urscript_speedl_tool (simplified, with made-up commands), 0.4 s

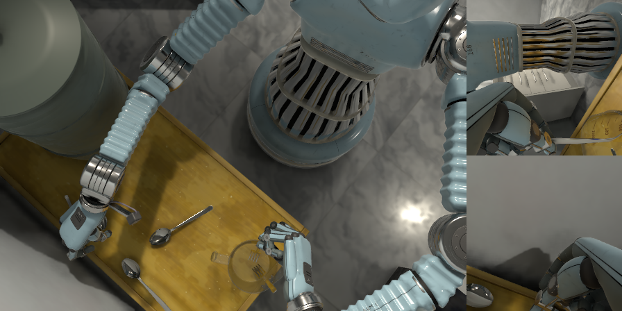R -310 987 -12, 24 97 -5, -75 15 -65, 12, tips 17 63 127, 16 114 127, 7 69 81, -9 63 72, -20 60 63. L 72 892 -10, -77 62 16, -31 -15 -94, 0, tips 17 -80 126, 19 -93 128, 6 -71 79, -10 -64 57, -22 -62 51. Camera 1091, 1 98 19, 100 -1 0

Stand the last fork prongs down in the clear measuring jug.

right: speedl(in_tool([0.000, 0.000, 0.000, 0.00, 0.00, 0.00]), a=5)
right: rq_move(227)
right: set_thumb([0.000, 0.000, 0.000])
right: set_index([0.000, 0.000, 0.000])
right: set_middle([0.000, 0.000, 0.000])
right: set_ring([0.000, 0.000, 0.000])
right: set_little([0.000, 0.000, 0.000])
left: speedl(in_tool([0.038, -0.009, 0.031, 0.00, 0.00, 0.00]), a=5)
left: rq_move(255)
left: set_thumb([0.002, 0.012, 0.004])
left: set_index([-0.003, -0.016, 0.005])
left: set_middle([0.000, -0.002, 0.005])
left: set_ring([0.000, 0.000, 0.000])
left: set_little([0.000, 0.000, 0.000])
